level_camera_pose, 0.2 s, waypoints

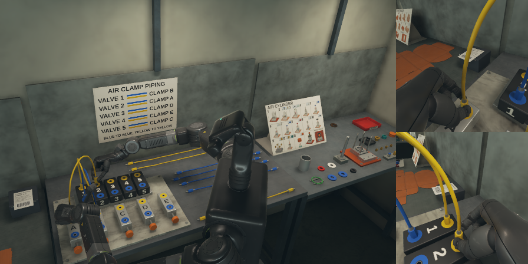R -409 1004 1218, -29 79 -54, -94 -12 33, 1, tips 15 36 124, 16 59 126, 6 45 62, -10 43 56, -22 42 51. L -459 1023 1002, -8 83 55, 99 15 -8, 1, tips 15 -36 124, 16 -59 126, 7 -45 63, -10 -43 55, -22 -42 51. Base. Camera 1110, 3 52 86, 100 -5 0
R398751554471579446406488533001t500500500i500500500m500500500r500500500l500500500 L385756501492583555599515492001t500500500i500500500m500500500r500500500l500500500 B500500500

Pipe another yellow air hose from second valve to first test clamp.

R398752554471580448406487533000t502517493i503483494m500500501 L385757500494584554599512492000t500484494i503516494l501501501
